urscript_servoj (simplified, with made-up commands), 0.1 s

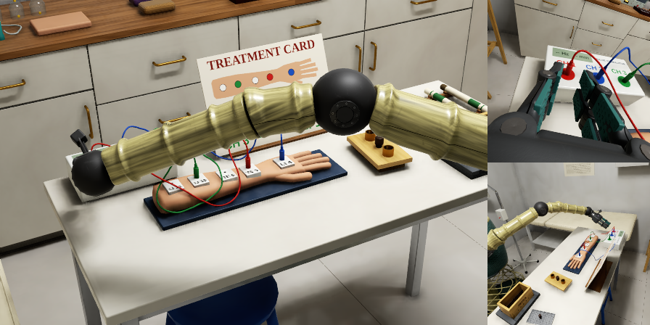R joints 113 0 3 45 -74 -65 -76, 1095 -398 114, 32 -84 -43, -94 -35 0, 27. Torso joints 446. Camera 611 880 885, 10 -86 -51, -99 -10 -3
servoj([1.9701, 0.0010, 0.0526, 0.7863, -1.2919, -1.1286, -1.3335])
rq_move(194)
set_torso([0.446])

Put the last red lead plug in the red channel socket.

servoj([2.0356, 0.0441, 0.1973, 0.7797, -1.1650, -1.1947, -1.4804])
rq_move(187)
